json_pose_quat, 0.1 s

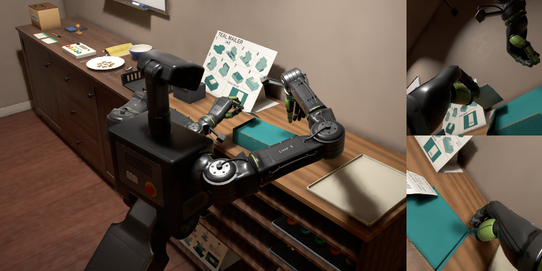R 579 -102 140, 0 -1 -100, 96 29 0, 4, tips 15 38 124, 21 56 125, 4 57 125, -12 57 121, -27 59 109. L 505 84 147, 94 -7 -34, -34 2 -94, 0, tips 15 -40 124, 21 -51 126, 5 -51 125, -12 -47 121, -27 -49 109. Base. Camera -675 -811 878, 64 59 -50, 67 -74 -1
{"right": {"position": [0.579, -0.102, 0.140], "rotation": [0.001, 0.594, 0.804, -0.003], "gripper": 0.004, "thumb": [0.015, 0.038, 0.124], "index": [0.021, 0.056, 0.125], "middle": [0.004, 0.057, 0.125], "ring": [-0.012, 0.057, 0.121], "little": [-0.027, 0.059, 0.109]}, "left": {"position": [0.505, 0.084, 0.147], "rotation": [0.388, -0.557, 0.602, -0.421], "gripper": 0.000, "thumb": [0.015, -0.040, 0.124], "index": [0.021, -0.051, 0.126], "middle": [0.005, -0.051, 0.125], "ring": [-0.012, -0.047, 0.121], "little": [-0.027, -0.049, 0.109]}, "base": [0.000, 0.000, 0.000]}

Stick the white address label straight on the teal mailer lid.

{"right": {"position": [0.578, -0.102, 0.140]}, "left": {"position": [0.503, 0.030, 0.145], "rotation": [0.387, -0.556, 0.602, -0.422], "thumb": [0.018, -0.053, 0.119], "index": [0.020, -0.042, 0.122], "middle": [0.005, -0.047, 0.123]}}
